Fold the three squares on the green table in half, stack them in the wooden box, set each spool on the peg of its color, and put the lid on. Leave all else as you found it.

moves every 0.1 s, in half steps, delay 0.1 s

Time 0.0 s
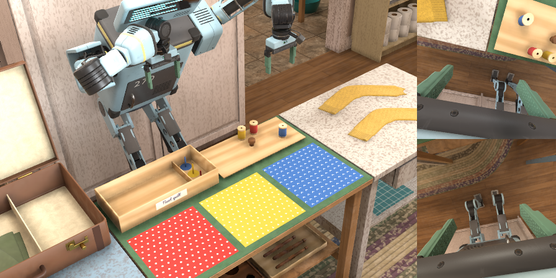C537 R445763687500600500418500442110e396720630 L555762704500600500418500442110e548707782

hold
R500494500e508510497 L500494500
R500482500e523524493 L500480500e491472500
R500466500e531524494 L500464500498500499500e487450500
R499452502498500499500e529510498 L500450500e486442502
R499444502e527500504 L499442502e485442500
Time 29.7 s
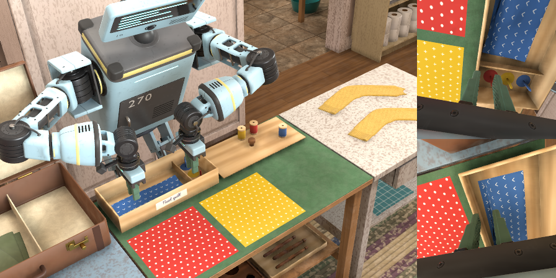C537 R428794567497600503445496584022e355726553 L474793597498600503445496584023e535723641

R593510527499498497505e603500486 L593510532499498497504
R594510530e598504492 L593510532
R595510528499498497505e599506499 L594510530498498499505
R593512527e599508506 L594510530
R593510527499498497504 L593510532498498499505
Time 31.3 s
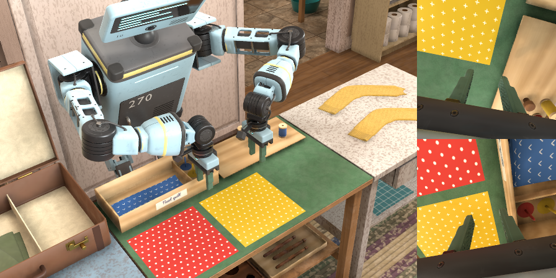C537 R481799582500600500443500582044e411729556 L527798615500600500443500582045e562725681

hold
hold
R498500499
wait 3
R494512493 L493510492
R491526487 L486526487
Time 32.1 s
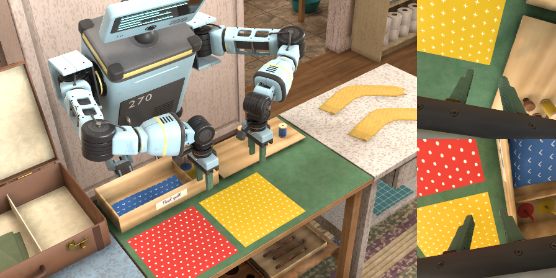C537 R481799582500600500443500582044e411729556 L527798614500600500443500582045e562725681

R492550488 L487548490
R498564495e501528503 L494564495
R500562500e505528504 L500564500
R502550501e505524504 L502552501
R499542502 L500540500
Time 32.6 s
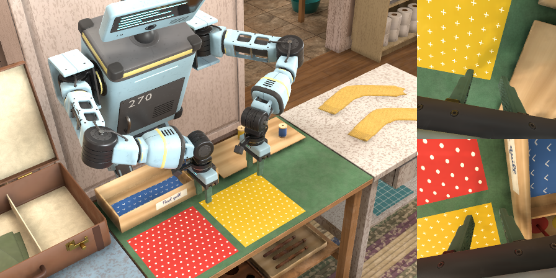C537 R479813580499600500443499582044e410736556 L525813612500600500443500582045e561731676

R500530500501502498500 L500530500
R501516498 L500518500
R500508500500500500500
hold
hold
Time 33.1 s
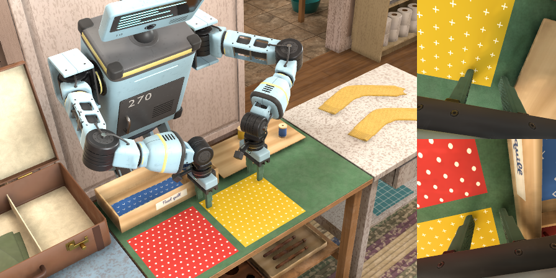C537 R479818580500600500443501582044e411739557 L525817612500600499443501582045e560735675

R500508500502500501460 L500508500502500501460
R500508500502500501460 L500508500502500501460
R500508500502500501460 L498508504504500502463
hold
hold
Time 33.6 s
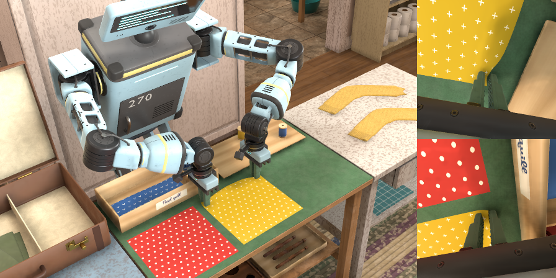C537 R480818579501600499443501582005e411739556 L525817612500600499442501582002e560735675

hold
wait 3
L499506506502500501510
L499502506502500501520
L500500504
L503494499502500501511
